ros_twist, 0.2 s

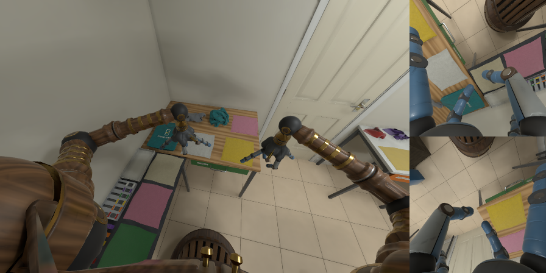R 578 -260 1129, 0 0 -100, 97 26 0, 34, tips 0 -27 178, 145 0 159, 0 26 179, -145 0 159. L 579 220 1128, 0 0 -100, -96 -26 0, 34, tips 0 27 179, 146 0 158, 0 -26 179, -146 0 157. Base. Head 11 49. Camera 113 14 1813, 64 12 -76, 18 -98 0

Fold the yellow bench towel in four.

right_twist: {linear: {x: -0.004, y: 0.000, z: 0.002}, angular: {x: 0.00, y: 0.00, z: 0.00}}
right_gripper: {position: 0.034}
right_thumb: {thumb_x: 0.000, thumb_y: 0.000, thumb_z: 0.000}
right_index: {index_x: 0.000, index_y: 0.000, index_z: 0.000}
right_middle: {middle_x: 0.000, middle_y: 0.000, middle_z: 0.000}
right_ring: {ring_x: 0.000, ring_y: 0.000, ring_z: 0.000}
left_twist: {linear: {x: -0.004, y: 0.000, z: 0.002}, angular: {x: 0.00, y: 0.00, z: 0.00}}
left_gripper: {position: 0.034}
left_thumb: {thumb_x: 0.000, thumb_y: 0.000, thumb_z: 0.000}
left_index: {index_x: 0.000, index_y: 0.000, index_z: 0.000}
left_middle: {middle_x: 0.000, middle_y: 0.000, middle_z: 0.000}
left_ring: {ring_x: 0.000, ring_y: 0.000, ring_z: 0.000}
cmd_vel: {linear: {x: 0.062, y: -0.005}, angular: {z: 0.00}}
head: {pan: 0.00, tilt: 0.00}
